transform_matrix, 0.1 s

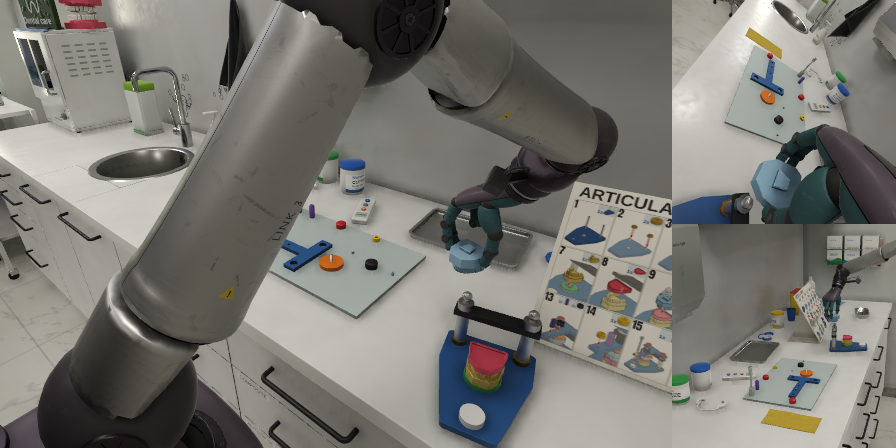R 559 -95 203, 1 -1 -100, 31 95 0, 49, tips 15 15 124, 24 77 126, 6 80 125, -10 42 56, -22 42 51. Base. Camera 0 -281 549, 68 56 -48, 63 -77 -1
matrix: -0.950 0.311 0.010 0.559 0.311 0.951 -0.007 -0.095 -0.012 -0.003 -1.000 0.203; gripper: 0.049; thumb: 0.015 0.015 0.124; index: 0.024 0.077 0.126; middle: 0.006 0.080 0.125; ring: -0.010 0.042 0.056; little: -0.022 0.042 0.051
base: 0.000 0.000 0.000

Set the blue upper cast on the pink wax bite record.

matrix: -0.998 -0.068 0.001 0.523 -0.068 0.998 0.005 -0.144 -0.002 0.005 -1.000 0.177; gripper: 0.035; thumb: 0.015 0.023 0.124; index: 0.024 0.074 0.125; middle: 0.006 0.074 0.124; ring: -0.011 0.042 0.056
